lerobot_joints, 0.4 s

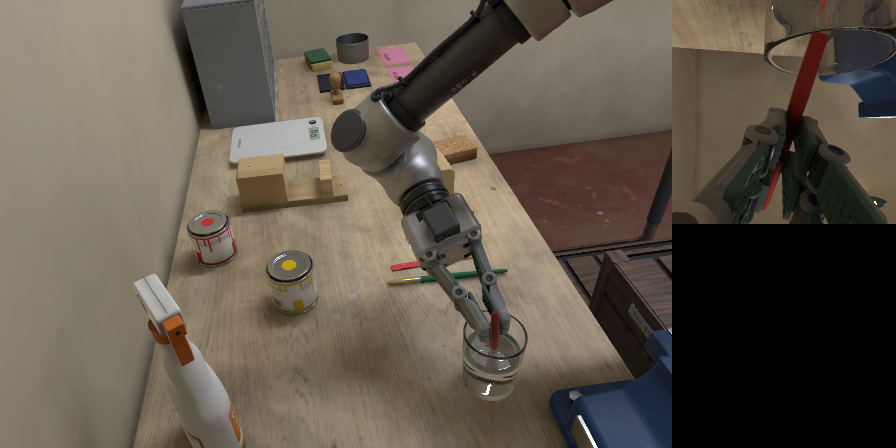R joints 99 33 98 61 92 61, 373 -553 154, 92 22 -34, -12 95 28, 10. Camera 746 -721 608, -78 3 -62, 10 99 -9
{"j1.pos": 98.6, "j2.pos": 33.4, "j3.pos": 97.9, "j4.pos": 60.9, "j5.pos": 92.4, "j6.pos": 61.5, "grip.pos": 9}

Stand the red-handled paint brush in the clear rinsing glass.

{"j1.pos": 98.4, "j2.pos": 34.8, "j3.pos": 98.1, "j4.pos": 59.9, "j5.pos": 90.8, "j6.pos": 61.0, "grip.pos": 32}
